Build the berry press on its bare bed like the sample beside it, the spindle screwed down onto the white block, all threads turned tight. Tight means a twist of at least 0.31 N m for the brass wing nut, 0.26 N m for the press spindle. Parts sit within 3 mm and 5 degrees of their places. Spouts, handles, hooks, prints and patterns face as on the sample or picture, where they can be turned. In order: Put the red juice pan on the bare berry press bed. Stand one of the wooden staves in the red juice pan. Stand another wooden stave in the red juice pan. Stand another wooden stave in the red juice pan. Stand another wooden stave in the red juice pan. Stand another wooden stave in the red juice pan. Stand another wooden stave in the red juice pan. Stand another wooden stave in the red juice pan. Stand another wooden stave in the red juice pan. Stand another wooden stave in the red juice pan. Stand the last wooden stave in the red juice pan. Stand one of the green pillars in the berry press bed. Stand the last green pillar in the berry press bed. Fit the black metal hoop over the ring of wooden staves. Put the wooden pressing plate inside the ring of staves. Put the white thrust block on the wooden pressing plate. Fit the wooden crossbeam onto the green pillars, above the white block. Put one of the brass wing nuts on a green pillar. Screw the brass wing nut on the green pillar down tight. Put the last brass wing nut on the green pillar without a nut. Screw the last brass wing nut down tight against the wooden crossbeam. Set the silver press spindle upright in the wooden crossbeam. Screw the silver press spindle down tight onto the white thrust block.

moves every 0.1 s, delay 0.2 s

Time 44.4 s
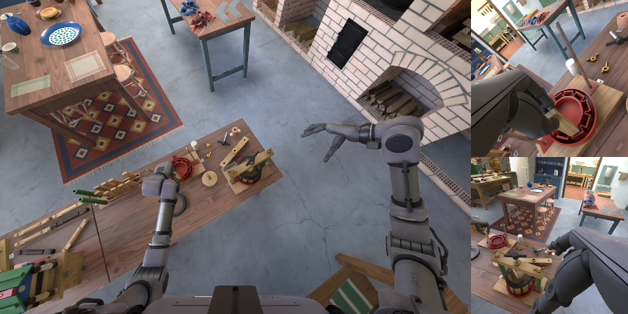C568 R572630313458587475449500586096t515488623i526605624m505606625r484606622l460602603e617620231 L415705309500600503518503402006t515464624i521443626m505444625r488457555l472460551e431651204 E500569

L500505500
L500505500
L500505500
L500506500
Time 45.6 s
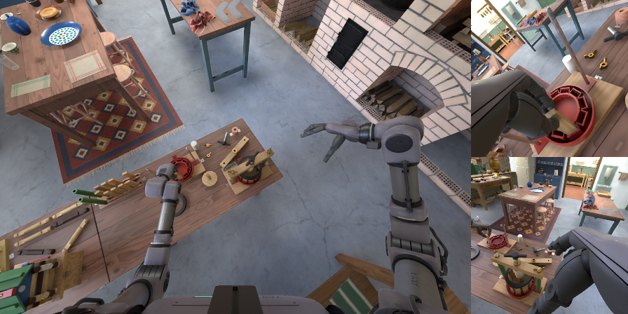C568 R572630313458587475449500586096t515488623i526605624m505606625r484606622l460602603e617620231 L415711310500600503518503402006t515464624i521444625m505444625r488457555l472460551e432651205 E500569

L500500500t500497499i500502499m500501499
Lt500501500i500499500m500499500
hold
Li500499500m500499500
L500499500t500501500i500499500m500499500
L500491500t500504500i500496500m500496500
L500482499t500508500i501492500m500492500r500502504l500501503
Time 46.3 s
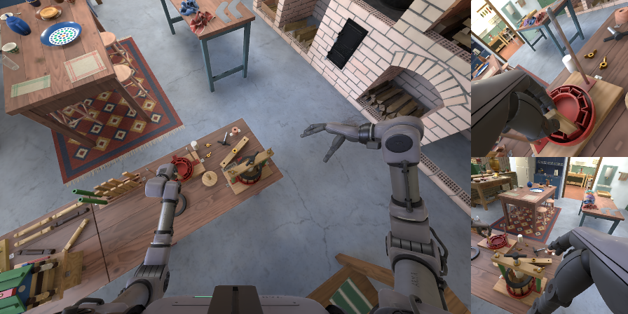C568 R572630313458587475449500586096t515488623i526605624m505606625r484606622l460602603e617620231 L415711310500600503518503402010t515467624i521441626m505441625r488457555l472460551e432651205 E500569

L496478495t500509500i501490500m500490500r500501505l500501504
L491480488500499501500t500505500m500493500r500501505l500501504
L482487477499497501500r500501506l500501505
L474494467499496501500i500499500l500501504
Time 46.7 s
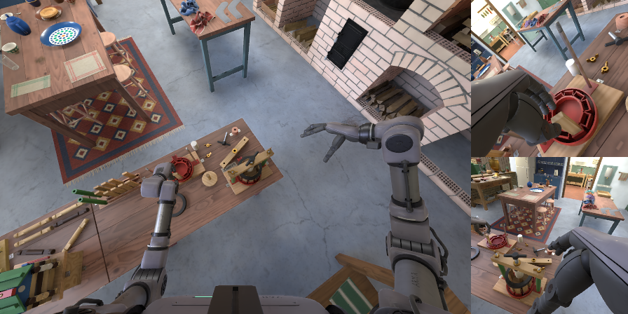C568 R572630313458587475449500586096t515488623i526605624m505606625r484606622l460602603e617620231 L413703307499600503518503402028t515475624i522432626m505432625r488458560l473461554e429650201 E500569

L467499459499496502500r500501504l500501504
L461501455498495503500r500501502
L455502460498495503500
L450501469499495502500
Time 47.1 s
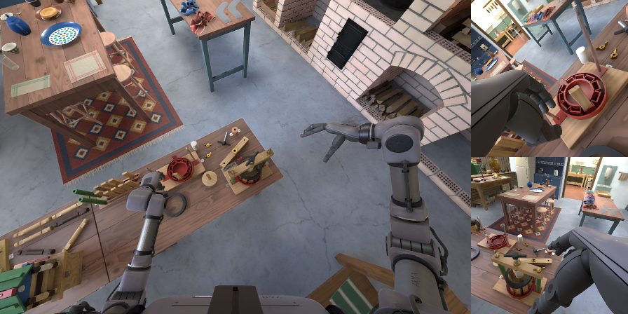C568 R572630313458587475449500586096t515488623i526605624m505606625r484606622l460602603e617620231 L400701290496600501525502403029t515475624i522431626m505431625r489460565l473462559e413643186 E500569

L445501482499495502500
L442501494499495503500
L440501506499495503500
L440501512498495503500
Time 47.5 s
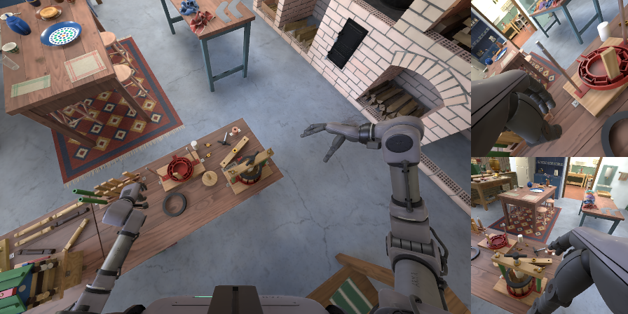C568 R572630313458587475449500586096t515488623i526605624m505606625r484606622l460602603e617620231 L376702281493600499531502405029t515475624i522431626m505431625r489460566l473462560e392629181 E500569

L440500517498495503500
L442500518499495503500
L443501517499495503500
L441501517499495503500
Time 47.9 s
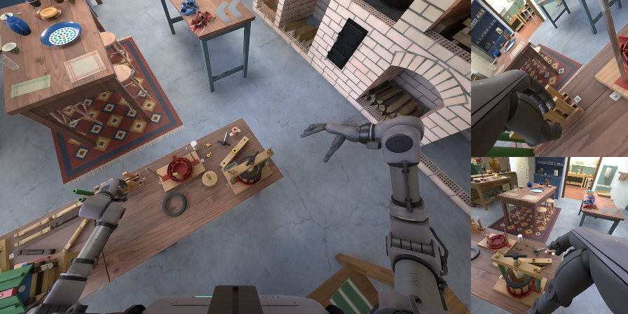C568 R572630313458587475449500586096t515488623i526605624m505606625r484606622l460602603e617620231 L350702288490599496538501408029t515475624i522431626m505431625r489460566l473462560e382625193 E500569

L443501518499496503500
L448502516499496503500
L458507514499496503500
L470511510499497503500
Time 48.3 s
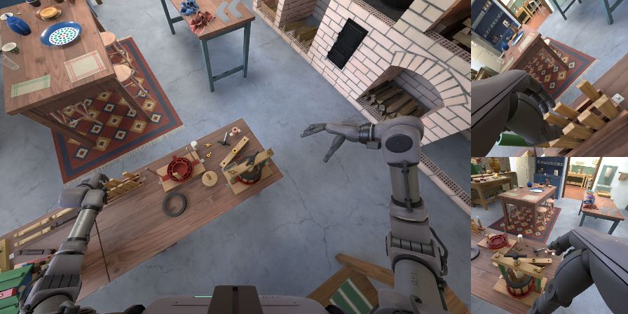C568 R572630313458587475449500586096t515488623i526605624m505606625r484606622l460602603e617620231 L325703295487599494545501411029t515475624i522431626m505431625r489460566l473462560e381626210 E500569

L485516506
L496517502
L502512501
hold
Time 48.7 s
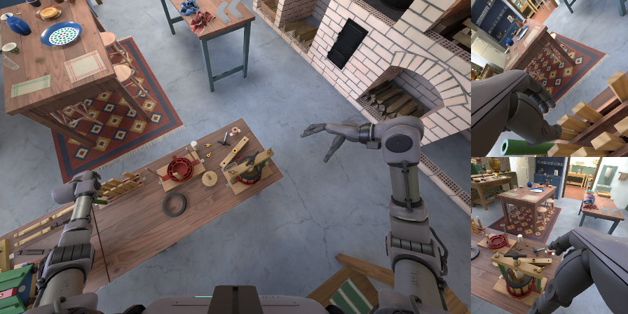C568 R572630313458587475449500586096t515488623i526605624m505606625r484606622l460602603e617620231 L316708297485599493547501412029t515475624i522431626m505431625r489460566l473462560e385627225 E500569

L500500501
hold
hold
hold
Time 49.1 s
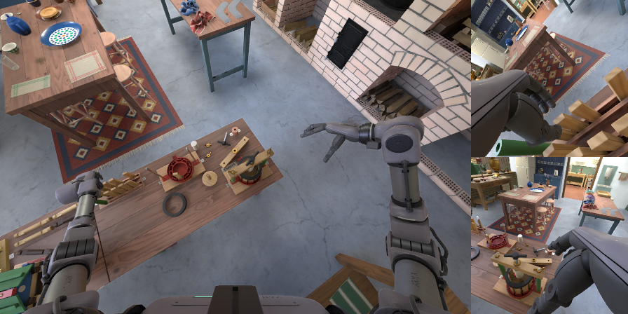C568 R572630313458587475449500586096t515488623i526605624m505606625r484606622l460602603e617620231 L316709297484599493547501412029t515475624i522431626m505431625r489460566l473462560e386628226 E500569

L500501500i500501500
L499505500499499500500t500496500i500505500m500504500
L499508500t500495500i499506500m500505500
L499510500i499506500m500505500
L499511499t500496500i499506500m500505500
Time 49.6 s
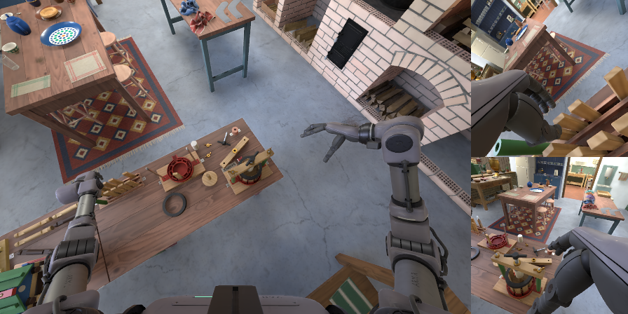C568 R572630313458587475449500586096t515488623i526605624m505606625r484606622l460602603e617620231 L316710297485598492548500412025t515473624i522433626m505433625r489460566l473462560e387628229 E500569

L499511500t500496500i499506500m500505500
L500510500t500496500i499506500m500505500
L501507500t500496500i499507500m500505500
L500505500t500496500i499507499m500505500
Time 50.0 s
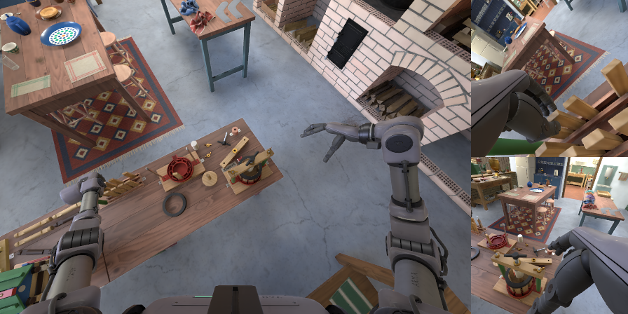C568 R572630313458587475449500586096t515488623i526605624m505606625r484606622l460602603e617620231 L316715297485598492548500412013t515468624i521441626m505440625r489460566l473462560e389627236 E500569

Lt500501500i500502499m500505500
Lm500503500
Lt501490497i499506498m500503498l500500499
L501500499500499500500t502481494i499510497m500504497r500500497l500500497
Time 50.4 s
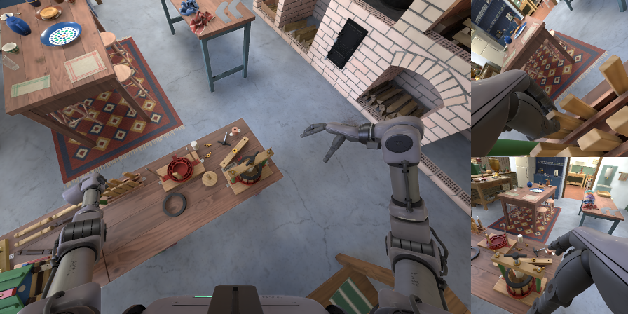C568 R572630313458587475449500586096t515488623i526605624m505606625r484606622l460602603e617620231 L316717297485598492548500412009t515469625i521445626m505445626r489460566l473462560e390626240 E500569

Lt502476492i499512496m500507496
Li499513495r500500497
L499499500t503479493m500508496r500500497l500500498
L499491500l500500498
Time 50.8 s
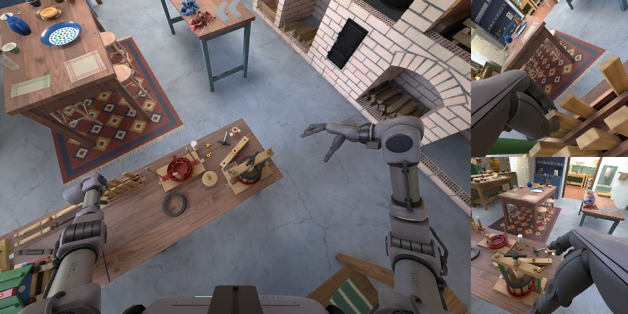C568 R572630313458587475449500586096t515488623i526605624m505606625r484606622l460602603e617620231 L316717297485598492548500412006t515466624i521445626m505445625r489460563l473462557e390626238 E500569

L499479500500501500500r500500497l500500498
L499463499500504500500r500499497l500500498
L499450500500508500500
L500441500500510499500r500499498l500499498
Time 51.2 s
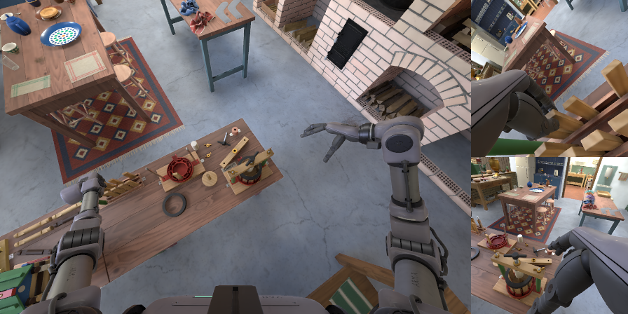C568 R572630313458587475449500586096t515488623i526605624m505606625r484606622l460602603e617620231 L316711297484598492547500412006t515466624i521445626m505445625r489460560l473462555e385627226 E500569

L501438500500512499500
L505442502500512499500r500499498l500499498
L510447504500511499500
L520462508500509499500
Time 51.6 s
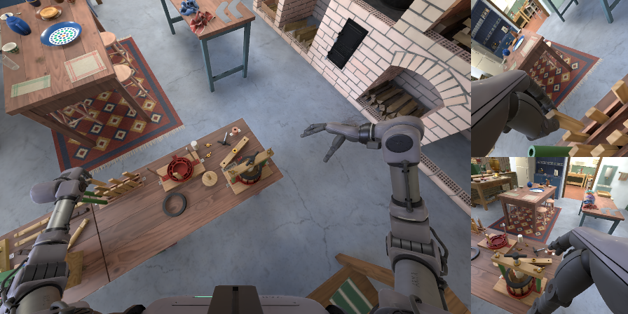C568 R572630313458587475449500586096t515488623i526605624m505606625r484606622l460602603e617620231 L316685297483598494533500406006t515466624i521445626m505445625r488459557l473461552e369611208 E500569

L530474511500508499500r500499499l500499499
L540492514500509498500
L549504518500511499500
L555513521501511499500
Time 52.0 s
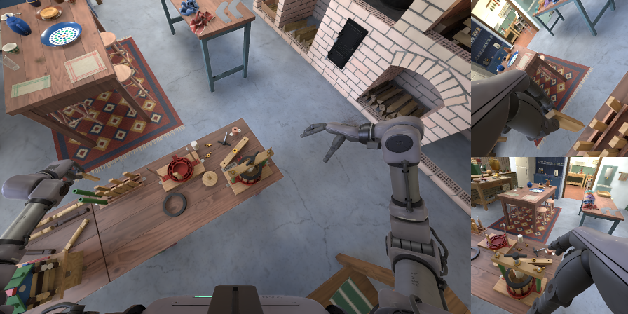C568 R572630313458587475449500586096t515488623i526605624m505606625r484606622l460602603e617620231 L326671301482598496520500402006t515466624i521445626m505445625r488457556l472461551e363598205 E500569

L557516521501511499500
L557518521500512499500
L557518522500512500500
L558518522500512500500
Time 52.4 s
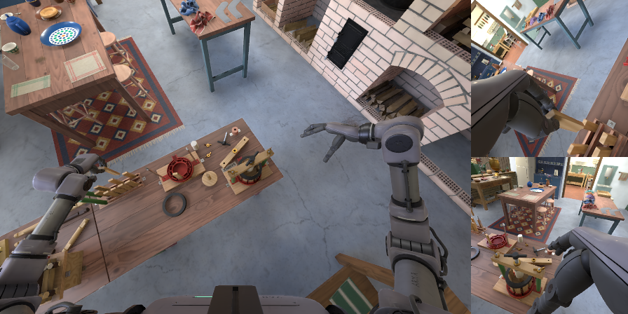C568 R572630313458587475449500586096t515488623i526605624m505606625r484606622l460602603e617620231 L350677309483599500504500400006t515466624i521445626m505445625r488457555l472460551e374618207 E500569

L557518521500512499500
L557519521500512499500
L558519522501512500500
L558518521501512500500
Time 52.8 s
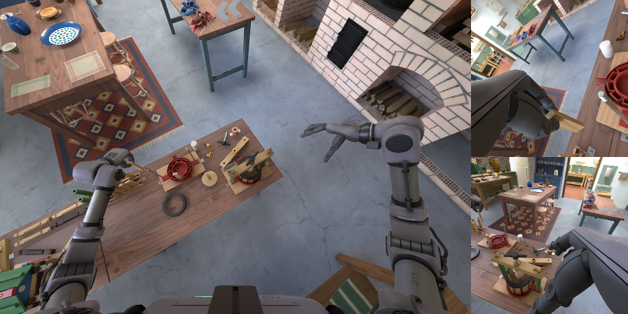C568 R572630313458587475449500586096t515488623i526605624m505606625r484606622l460602603e617620231 L375685319484599502486500401006t515466624i521445626m505445625r488457555l472460551e394636216 E500569

L556517520500512499500
L555518521500512499500
L554518521500511500500
L545519516500510500500
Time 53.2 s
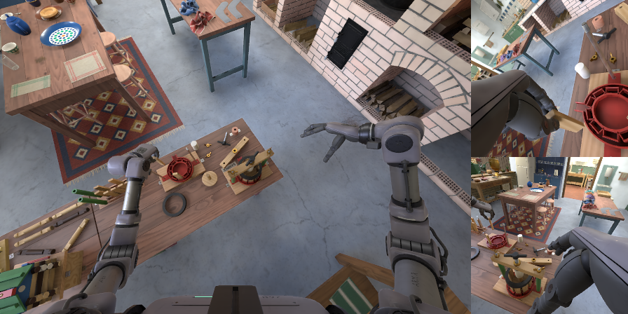C568 R572630313458587475449500586096t515488623i526605624m505606625r484606622l460602603e617620231 L400693328485599506468501405006t515466624i521445626m505445625r488457555l472460551e415645226 E500569

L533520512500508500500
L517520506500505500500
L507517503
L501510500
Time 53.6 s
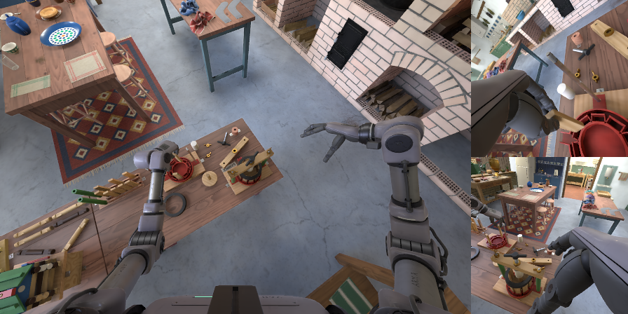C568 R572630313458587475449500586096t515488623i526605624m505606625r484606622l460602603e617620231 L418701335486599507455500411006t515466624i521445626m505445625r488457555l472460551e428647233 E500569

hold
hold
L499500499
hold
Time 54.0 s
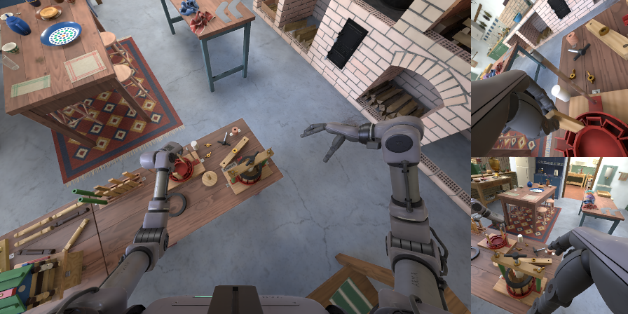C568 R572630313458587475449500586096t515488623i526605624m505606625r484606622l460602603e617620231 L419705335486599508454500411006t515466624i521445626m505445625r488457555l472460551e429647233 E500569

hold
L501500501500499500500
L502501503500497500500
L502502504500496500500
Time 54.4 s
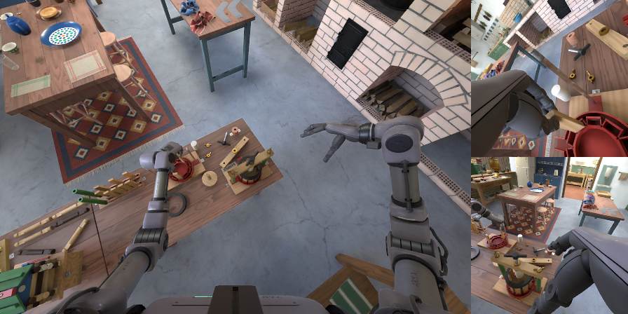C568 R572630313458587475449500586096t515488623i526605624m505606625r484606622l460602603e617620231 L419705335486599508455500411006t515466624i521445626m505445625r488457555l472460551e429647233 E500569

L501502502
L500503501
L499505500
L500505500
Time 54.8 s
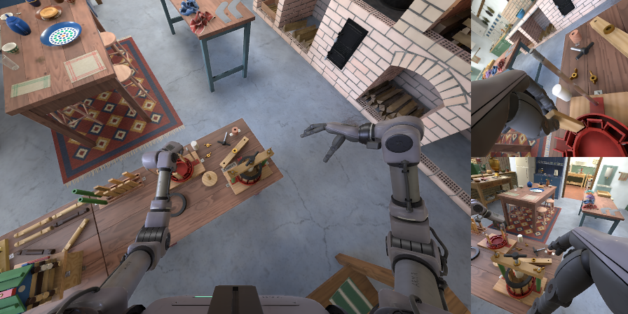C568 R572630313458587475449500586096t515488623i526605624m505606625r484606622l460602603e617620231 L419706336486599507458500409006t515466624i521445626m505445625r488457555l472460551e430647234 E500569

L500506500
L500506500
L500505500
L500505499
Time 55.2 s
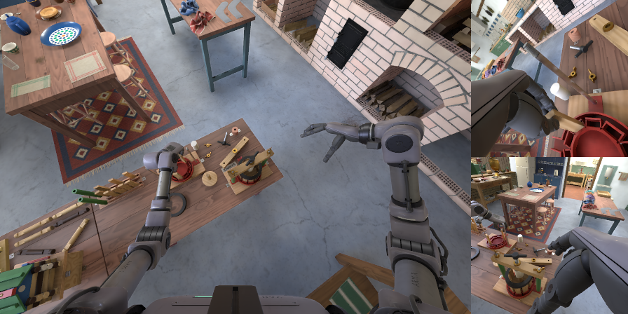C568 R572630313458587475449500586096t515488623i526605624m505606625r484606622l460602603e617620231 L419708336486599507458500409006t515466624i521445626m505445625r488457555l472460551e430647235 E500569

L500506500
L500506500
L500505500
hold
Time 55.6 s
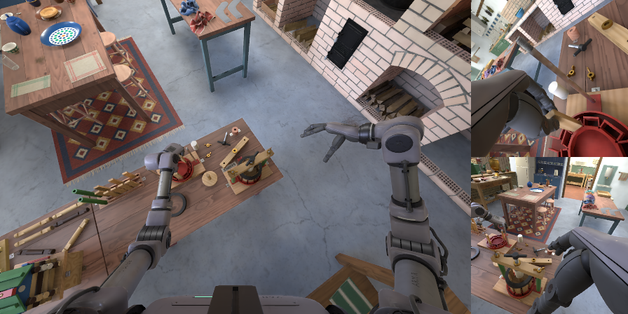C568 R572630313458587475449500586096t515488623i526605624m505606625r484606622l460602603e617620231 L419711336486599507458500409006t515466624i521445626m505445625r488457555l472460551e431647235 E500569

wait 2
Lt502486495i499509497m500505497
L500500500t501497499i500502499m500501499
Lt500501500i500499500m500499500
hold
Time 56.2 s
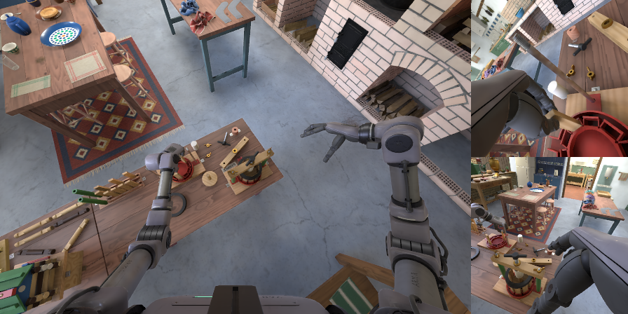C568 R572630313458587475449500586096t515488623i526605624m505606625r484606622l460602603e617620231 L419711336486599507458500409007t515466624i521445626m505444625r488457555l472460551e431647235 E500569

Lt500501500i500499500m500499500
L500499500i500499500m500499500
L500491500t500503500i500496500m500496500
L499482500500499500500t500506500i501491500m500493500r500502504l500501503
L494478500500497499500t500509500i501489499m500490500r500503506l501502505
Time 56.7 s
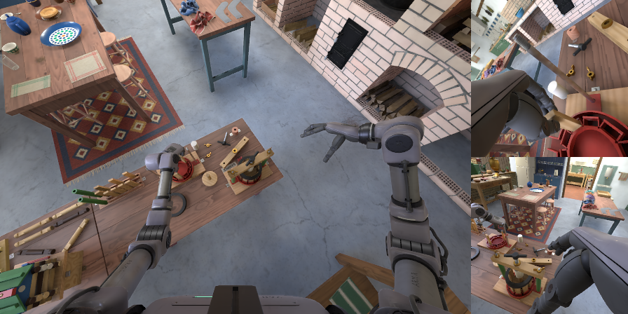C568 R572630313458587475449500586096t515488623i526605624m505606625r484606622l460602603e617620231 L419711336486599507458500409011t515468625i521443626m505442625r488457555l472460551e431647235 E500569

L487479499500495497500t500506500i501491499m500492500r500503507l501502507
L473486498500491496500t500502500r500501506l500501505
L460494497500488495500r500500505l500500503
L448499496500484493500l500500502
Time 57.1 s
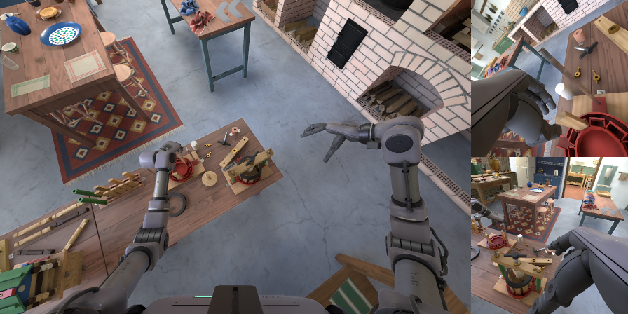C568 R572630313458587475449500586096t515488623i526605624m505606625r484606622l460602603e617620231 L415702336488599507463502407029t514476625i522432625m505432625r489460562l473463557e425646233 E500569

L443501495501482493500
L439501493501481493500
L441501489501482493500i500501500
L441501484501482492500
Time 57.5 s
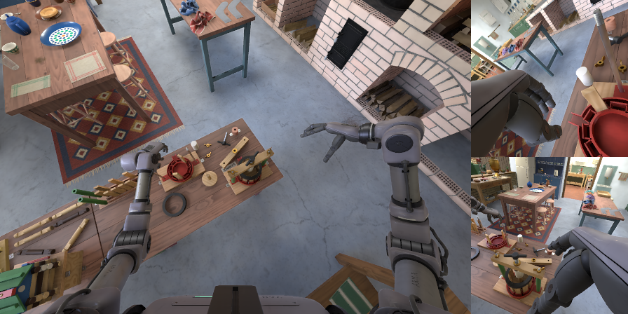C568 R572630313458587475449500586096t515488623i526605624m505606625r484606622l460602603e617620231 L393702334497600505487505401030t515476625i523430625m505431625r489460566l473463559e410642231 E500569

L443501480500482492500
L445501476500481493500
L447502473500481493500
L450502471501483493500
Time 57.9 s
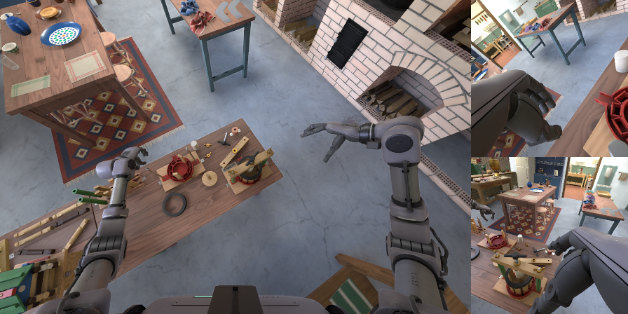C568 R572630313458587475449500586096t515488623i526605624m505606625r484606622l460602603e617620231 L367702327507600506516505401029t515476625i522431625m505431625r489460566l473463559e395635226 E500569

L453502472501484494500
L463506477500487495500
L474511483500490496500
L486514491500494498500
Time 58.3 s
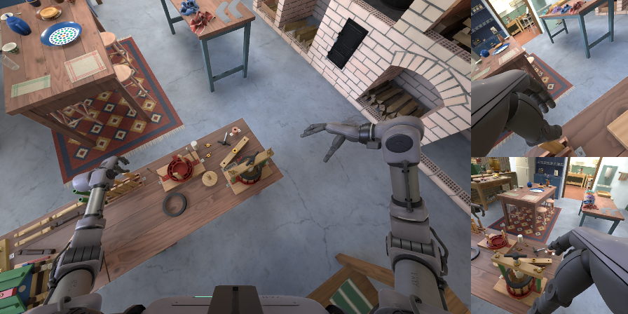C568 R572630313458587475449500586096t515488623i526605624m505606625r484606622l460602603e617620231 L347703315515598510541503409029t515476625i522431625m505431625r489460566l473463559e386629221 E500569

L495515497500496499500
L500510500
hold
L500500500
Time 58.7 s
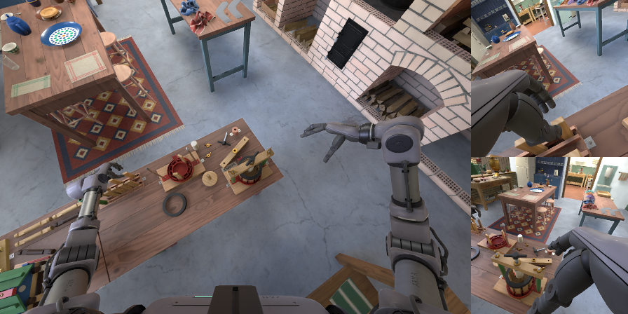C568 R572630313458587475449500586096t515488623i526605624m505606625r484606622l460602603e617620231 L342709311518598512548501413029t515476625i522431625m505431625r489460566l473463559e387630223 E500569

hold
L500501501t500497500i500501500m500502500
L499504501499500500500t500494500i500504500m500505500
L499508502499501500500
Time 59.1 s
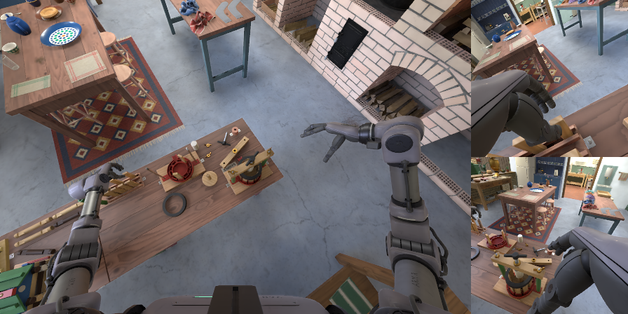C568 R572630313458587475449500586096t515488623i526605624m505606625r484606622l460602603e617620231 L342709311518598511548501413029t515476625i522431625m505431625r489460566l473463559e387630224 E500569

L500511501t500494500i500504500m500505500
L500511500t500495500i500504500m500505500
L499511499t500495500i500504500m500505500
L500510500t500495500i500504500m500505500
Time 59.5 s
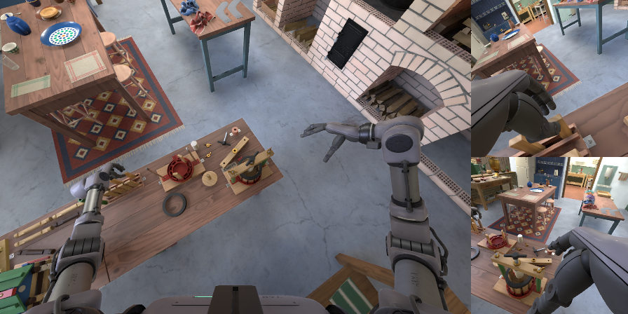C568 R572630313458587475449500586096t515488623i526605624m505606625r484606622l460602603e617620231 L341713312518598510548500412017t515469625i522436625m505437625r489460566l473463559e389630229 E500569

L500507500t500495500i500504500m500505500
L500505500i500504500m500503500
L500503500t500499499m500500499
Lt501490497i500503499m500504498r500500499l500500499
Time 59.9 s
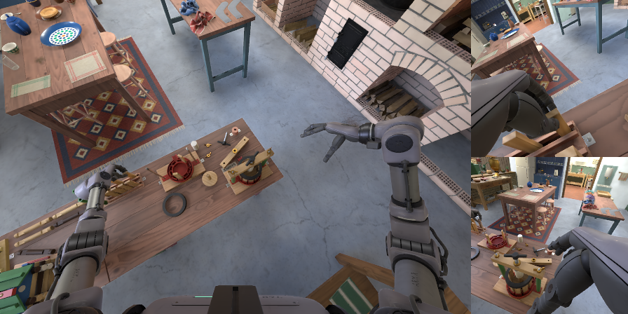C568 R572630313458587475449500586096t515488623i526605624m505606625r484606622l460602603e617620231 L341716312518598510548501412009t515465625i522440625m505442626r489460566l473463559e390630232 E500569

Lt502483494i500506498m500507497r500500497l500500498
Lt503477492i499509497m500510496l500500497
L500499500t502479492i499509496r500500497
L500491500i499510496m500511495r500500497l500500498
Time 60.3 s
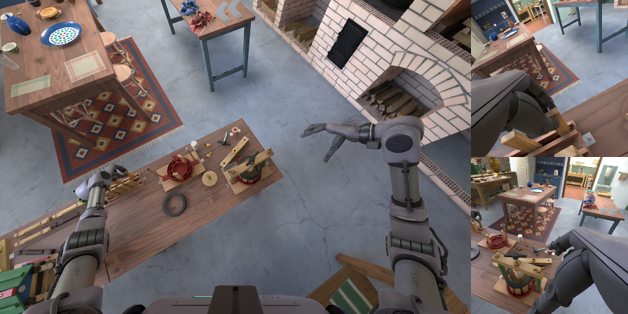C568 R572630313458587475449500586096t515488623i526605624m505606625r484606622l460602603e617620231 L341717312518598510548500412007t515463625i521441625m505442625r489460564l473463558e391630233 E500569

L501482500l500500498
L506475503500499501500r500500497l500500498
L515474507500498500500
L528474514500497500500t503480492r500499497l500499498
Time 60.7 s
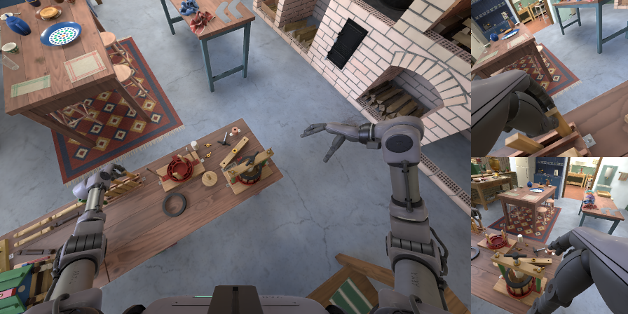C568 R572630313458587475449500586096t515488623i526605624m505606625r484606622l460602603e617620231 L341712312518598510548500412006t514463624i521441625m505442625r489460561l473463555e389630225 E500569

L539476519500497500500
L548477523500497499500
L549477523500496499500r500499499l500499498
L551476521500496500500
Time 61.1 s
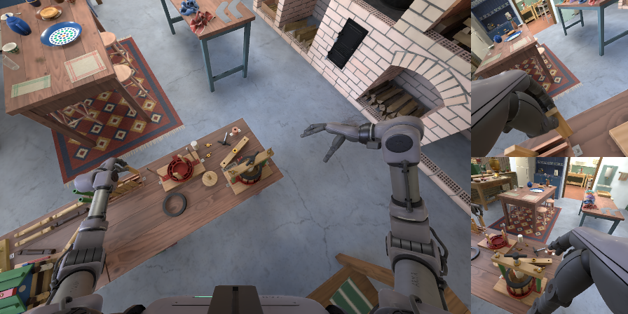C568 R572630313458587475449500586096t515488623i526605624m505606625r484606622l460602603e617620231 L355700319516598511552501414006t515463624i522441625m505442625r488459557l473462553e392634219 E500569

L553475517500496500500
L554475510500496499500r500499499l500499499
L554474503500497499500
L553476493500497500500
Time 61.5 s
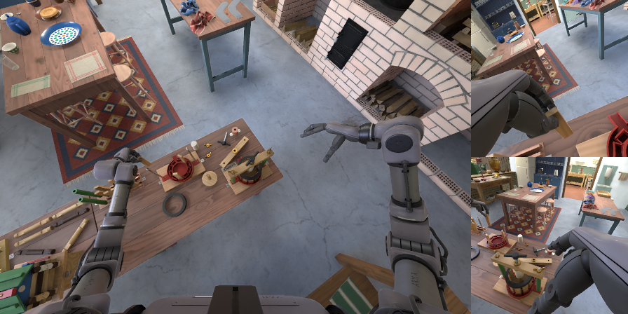C568 R572630313458587475449500586096t515488623i526605624m505606625r484606622l460602603e617620231 L378689327516598512557501418006t515463624i522441625m505442625r488458557l472461551e404642220 E500569

L554475487500496500500
L552477481500496499500
L549480479500497499500
L544489479499498499500
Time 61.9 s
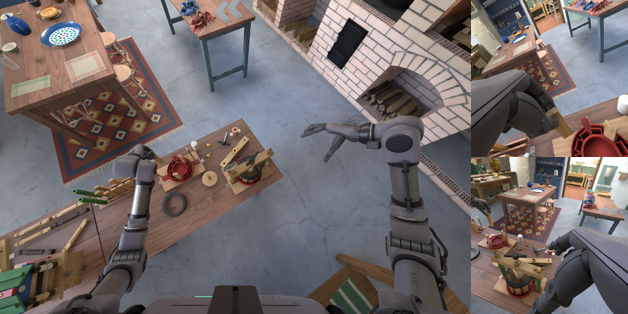C568 R572630313458587475449500586096t515488623i526605624m505606625r484606622l460602603e617620231 L401678323515598514562502422006t515463624i522441625m505442625r488457556l472460551e421649216 E500569

L539498482499498500500
L531512486499498500500
L522525490500498499500
L513540493500498499500
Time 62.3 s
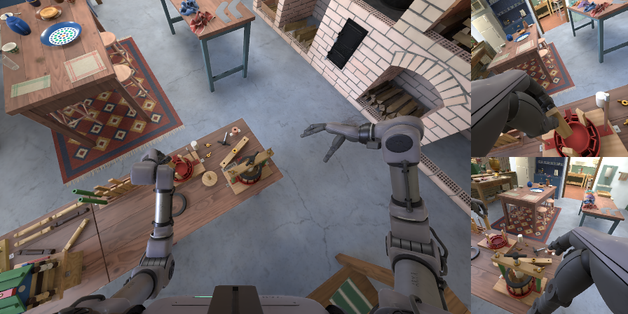C568 R572630313458587475449500586096t515488623i526605624m505606625r484606622l460602603e617620231 L419674315514598515566501425006t515463624i522441625m505442625r488457556l472460551e442652211 E500569

L506549496500497500500
L503551498500497500500
L501543500500497500500
L500532500
